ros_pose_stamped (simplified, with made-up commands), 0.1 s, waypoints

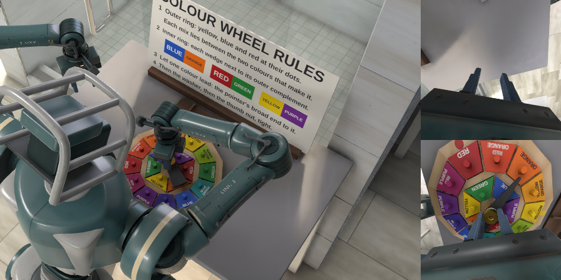R 339 -18 68, 0 -1 -100, 95 31 -1, 29. L 374 313 131, 0 -1 -100, -87 50 0, 44. Base. Camera -296 -528 1401, 47 28 -83, 56 -83 4
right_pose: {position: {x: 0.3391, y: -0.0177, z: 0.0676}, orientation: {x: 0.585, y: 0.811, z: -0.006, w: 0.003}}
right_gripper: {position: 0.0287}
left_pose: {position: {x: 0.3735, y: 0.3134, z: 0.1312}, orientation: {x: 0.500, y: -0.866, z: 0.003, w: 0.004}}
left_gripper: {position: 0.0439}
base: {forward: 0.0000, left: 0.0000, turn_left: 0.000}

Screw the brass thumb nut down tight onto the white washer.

right_pose: {position: {x: 0.3392, y: -0.0185, z: 0.0681}, orientation: {x: 0.540, y: 0.842, z: -0.005, w: 0.003}}
right_gripper: {position: 0.0187}
left_pose: {position: {x: 0.3734, y: 0.3134, z: 0.1309}, orientation: {x: 0.500, y: -0.866, z: 0.002, w: -0.001}}
